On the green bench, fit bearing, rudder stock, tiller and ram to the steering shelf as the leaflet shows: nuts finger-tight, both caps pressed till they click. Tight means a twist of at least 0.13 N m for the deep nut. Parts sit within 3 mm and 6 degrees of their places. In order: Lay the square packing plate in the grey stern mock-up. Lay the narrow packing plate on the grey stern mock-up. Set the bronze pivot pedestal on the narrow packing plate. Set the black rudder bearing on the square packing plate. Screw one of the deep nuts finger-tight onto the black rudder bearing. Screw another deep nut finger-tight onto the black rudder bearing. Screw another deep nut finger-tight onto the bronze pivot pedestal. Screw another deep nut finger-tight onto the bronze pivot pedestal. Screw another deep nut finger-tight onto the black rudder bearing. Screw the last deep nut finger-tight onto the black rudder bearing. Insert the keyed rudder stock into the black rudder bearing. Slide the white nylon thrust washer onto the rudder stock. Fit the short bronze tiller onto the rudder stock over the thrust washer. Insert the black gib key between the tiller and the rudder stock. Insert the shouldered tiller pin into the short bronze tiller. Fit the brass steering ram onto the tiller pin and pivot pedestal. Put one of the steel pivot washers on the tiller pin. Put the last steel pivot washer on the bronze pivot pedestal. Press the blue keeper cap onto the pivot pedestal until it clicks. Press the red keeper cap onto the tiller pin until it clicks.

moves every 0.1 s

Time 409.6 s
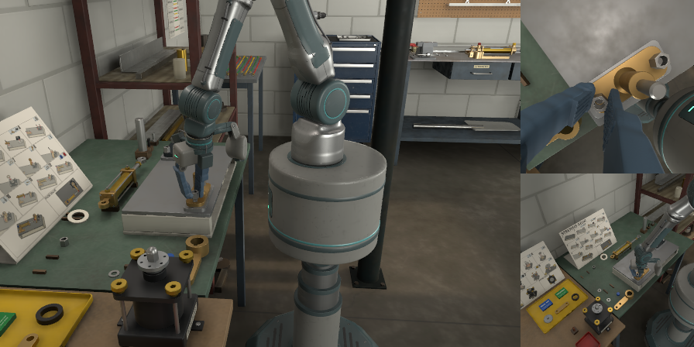C524 R458632503488598517581500558018e506487522

R501502501501509500500
R501502500501511500500
R501500499500511500500
R502500499499511501500
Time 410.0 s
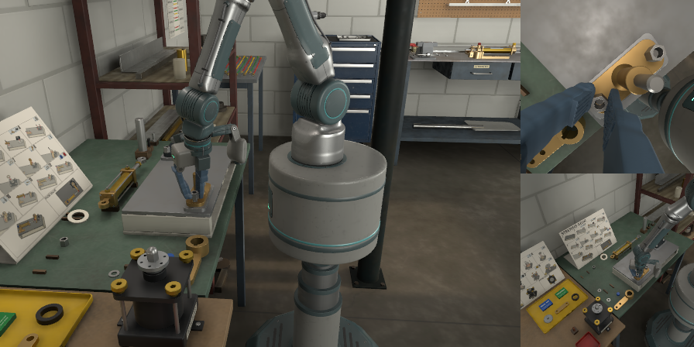C524 R458632503491598519589499546018e504488520

R503500499500512501500
R503500499500512500500
R503500500500511500500
R503500500499511500500
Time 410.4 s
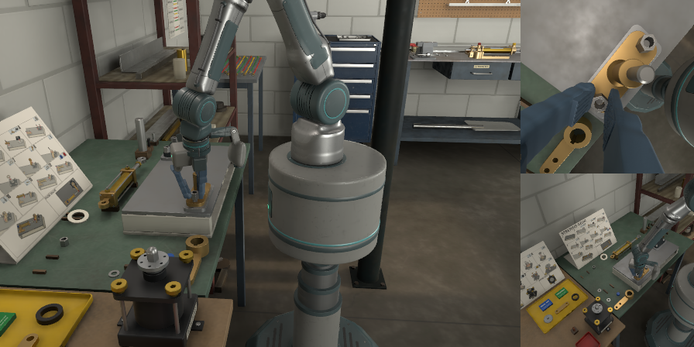C524 R458632503494598521596500530018e504489520

R502500501499511500500
R501500501500512500500
R501500500500512500500
R501498500500512501500
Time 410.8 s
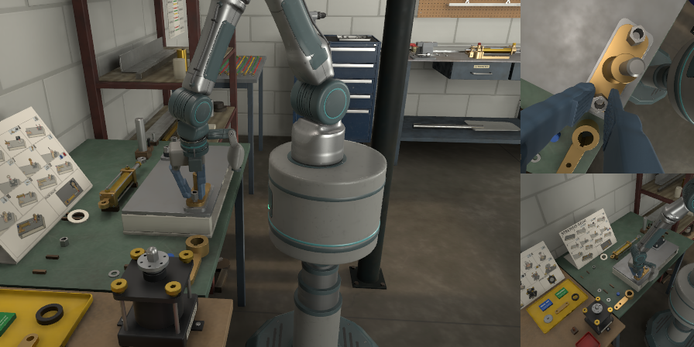C524 R459632503498598521599499515018e502489519

R502496499500511501500
R502495500500507501500
hold
hold
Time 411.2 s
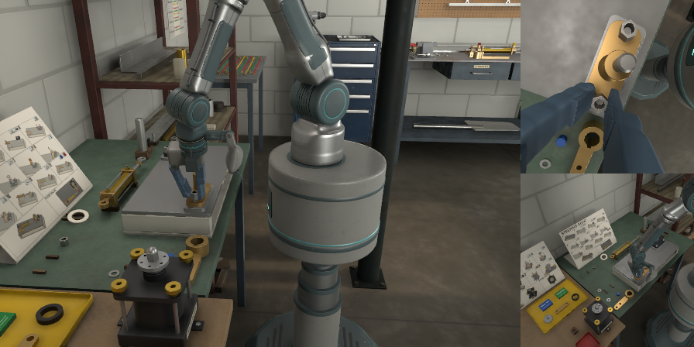C524 R459632503500598521600500502018e502490519

R502498501500500500500
hold
hold
hold
R501499501
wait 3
R501499501500500500512
hold
hold
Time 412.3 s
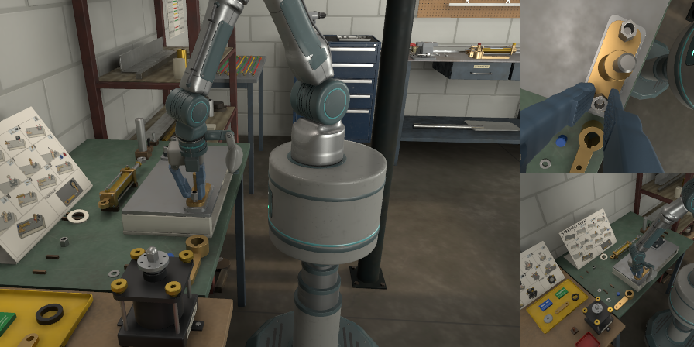C524 R459632503500598521600499502022e502490519

hold
hold
R503497501
R504495501500497500500
